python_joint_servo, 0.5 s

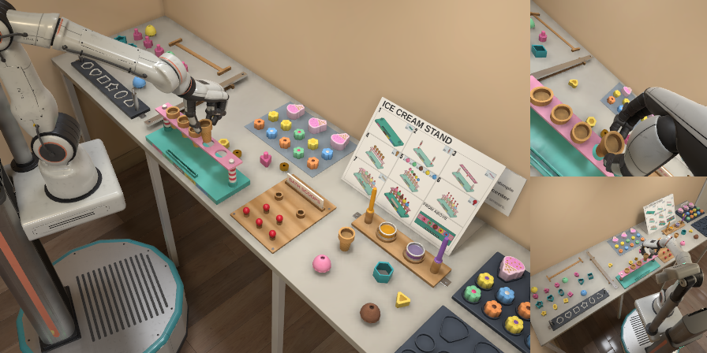R joints 20 -14 132 28 48 -84, 488 -37 204, 0 0 -100, 91 42 0, 37, tips 21 33 177, 34 92 178, 9 90 177, -14 60 79, -31 59 72. Torso joints 482. Base. Camera 117 -1249 1204, 30 64 -70, 90 -43 0
arm.servo_j([0.347, -0.236, 2.303, 0.495, 0.831, -1.467])
arm.gripper.move(0.037)
arm.move_thumb(0.021, 0.033, 0.177)
arm.move_index(0.034, 0.092, 0.178)
arm.move_middle(0.009, 0.090, 0.177)
arm.move_ring(-0.014, 0.060, 0.079)
arm.move_little(-0.031, 0.059, 0.072)
torso.move(0.482)
base.move(0.000, 0.000, 0.000)

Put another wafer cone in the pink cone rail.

arm.servo_j([0.359, -0.133, 2.326, 0.623, 0.765, -1.586])
arm.gripper.move(0.022)
arm.move_thumb(0.024, 0.048, 0.174)
arm.move_index(0.033, 0.085, 0.177)
arm.move_middle(0.009, 0.085, 0.176)
arm.move_ring(-0.015, 0.061, 0.079)
